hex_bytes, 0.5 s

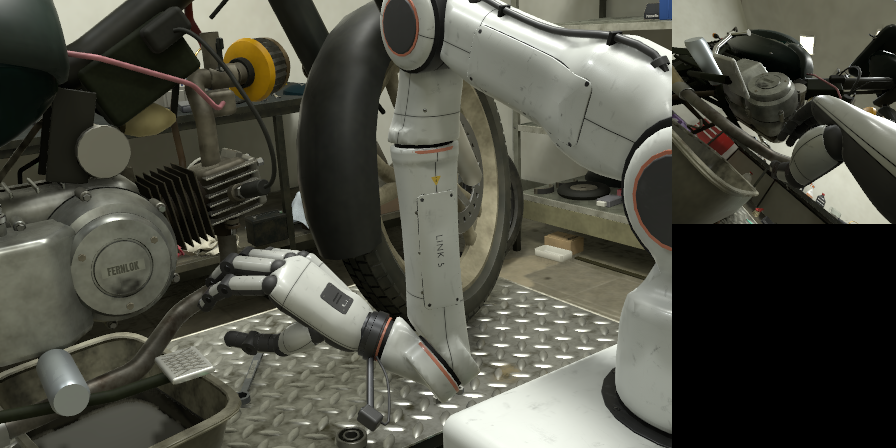R -182 380 895, -87 28 41, -34 -94 -8, 42, tips 22 35 176, 30 98 178, 6 99 178, -18 99 173, -39 102 155. Camera 550, -2 28 96, 100 8 0

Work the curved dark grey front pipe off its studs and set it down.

80B81282F7F47FB808B0A800800800800800800800800800800800800800800800
